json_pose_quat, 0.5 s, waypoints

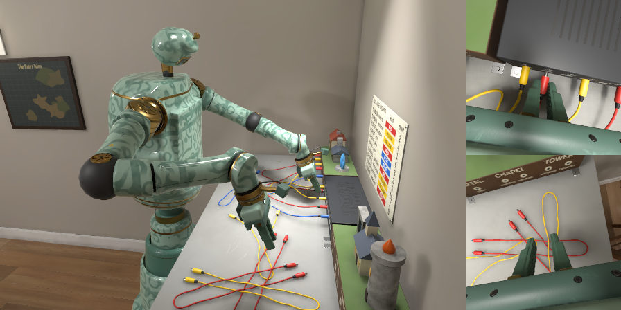R 460 -414 163, 35 0 -94, -1 -100 0, 24. L 606 109 45, 42 0 -91, -1 -100 0, 11. Base. Camera 518 -1057 641, -20 91 -36, 98 20 -5
{"right": {"position": [0.460, -0.414, 0.163], "rotation": [0.001, 0.984, -0.006, 0.176], "gripper": 0.024}, "left": {"position": [0.606, 0.109, 0.045], "rotation": [0.000, 0.977, -0.007, 0.213], "gripper": 0.011}, "base": [0.000, 0.000, 0.000]}

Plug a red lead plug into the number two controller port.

{"right": {"position": [0.461, -0.414, 0.163]}, "left": {"position": [0.622, 0.109, 0.045], "rotation": [0.001, 0.977, -0.007, 0.215], "gripper": 0.000}}
